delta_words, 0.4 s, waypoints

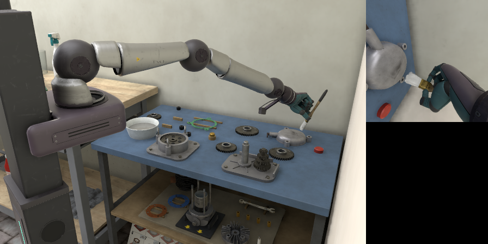R 504 466 1156, 74 63 -25, 32 0 95, 11, tips 17 28 107, 18 64 108, 6 45 63, -10 43 56, -22 42 51. Base. Camera 572, -1 38 92, 100 1 0

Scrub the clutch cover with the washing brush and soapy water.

R left 2 close 11t500508496i502490496m500500500r500500500l500500500 B500500500
